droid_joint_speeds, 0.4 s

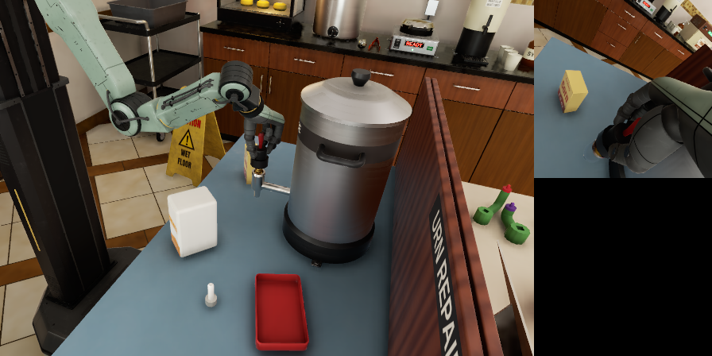R joints 4 26 97 37 -107 -57, 623 88 225, 0 0 -100, 35 94 0, 28, tips 20 33 148, 32 79 149, 8 80 149, -13 52 68. Torso joints 776. Camera 902 -739 726, -24 79 -56, 94 34 7

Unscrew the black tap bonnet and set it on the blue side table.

[-0.09, -0.10, 0.36, -0.25, 0.12, 0.67, 0.89, 0.000, 0.000, 0.000, 0.000, 0.000, 0.000, 0.000, 0.000, 0.000, 0.000, 0.000, 0.000, 0.000]
